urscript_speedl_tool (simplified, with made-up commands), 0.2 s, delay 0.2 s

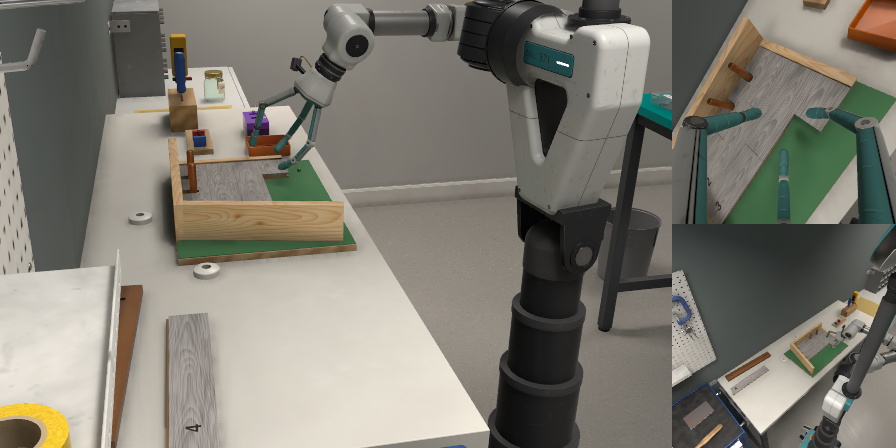R -131 529 1603, -56 83 5, 81 54 24, 74, tips 0 -44 199, 38 22 200, -38 21 199. Base. Camera 614, 0 40 92, 100 -1 0

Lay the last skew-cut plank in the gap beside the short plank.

speedl(in_tool([-0.193, -0.174, -0.053, -0.06, 0.41, -0.11]), a=5)
rq_move(141)
set_thumb([0.000, 0.000, 0.000])
set_index([0.009, 0.004, 0.000])
set_middle([-0.006, 0.001, 0.000])
set_base([0.000, 0.000, 0.00])
